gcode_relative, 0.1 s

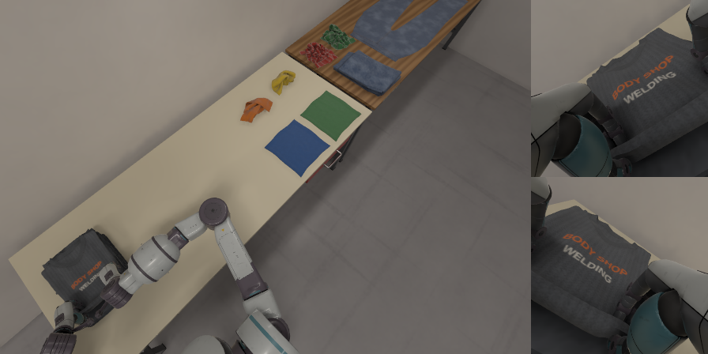R 717 92 884, 4 0 -100, 100 0 4, 18, tips 22 42 151, 29 78 153, 6 82 153. L 716 280 885, 4 1 -100, -100 0 -4, 18, tips 22 -41 152, 30 -78 154, 6 -81 153. Base. Camera 190 -249 2178, 28 -33 -90, -73 -68 2

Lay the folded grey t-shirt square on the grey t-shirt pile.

T1 G91 G1 X0.0 Y0.0 Z0.0 A0.0 B0.5 C0.0 S10.5
T2 G91 G1 X0.4 Y-0.3 Z0.4 A-0.1 B0.5 C0.0 S8.9
T2 M100 (index) 0.0 1.3 0.1
